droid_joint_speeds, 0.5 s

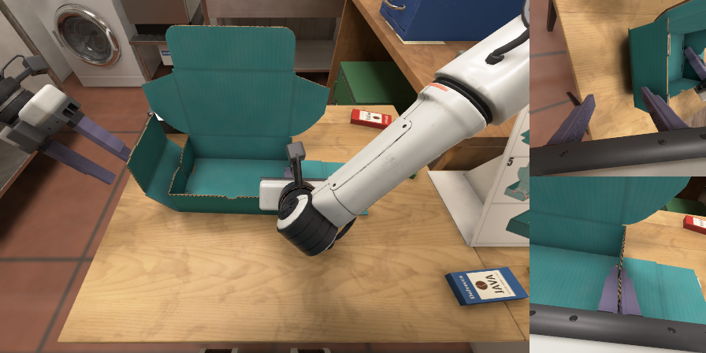R joints 106 5 -135 121 -147 80 -41, 496 -59 25, 81 -2 -59, -3 -100 0, 2. L joints 75 70 -74 93 116 -81 21, 455 288 89, -1 -54 -84, 1 -84 54, 84. Torso joints 294. Base. Head 0 52. Camera 145 0 456, 62 0 -78, 0 -100 0

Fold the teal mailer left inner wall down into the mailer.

[-0.01, -0.01, 0.00, 0.00, 0.01, 0.02, 0.00, 1.00, -0.17, -0.11, 0.09, 0.09, 0.26, 0.29, 0.02, 0.40, 0.000, 0.000, 0.000, 0.000, 0.00, 0.00]
